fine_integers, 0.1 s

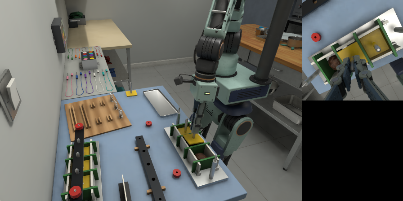R 293 263 117, 10 9 -99, -24 -96 -11, 9. Base. Camera 615 760 586, -25 -81 -53, -96 30 1
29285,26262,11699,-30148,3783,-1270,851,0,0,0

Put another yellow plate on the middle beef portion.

29286,26262,11200,-30172,3788,-1253,0,-6,4,-1
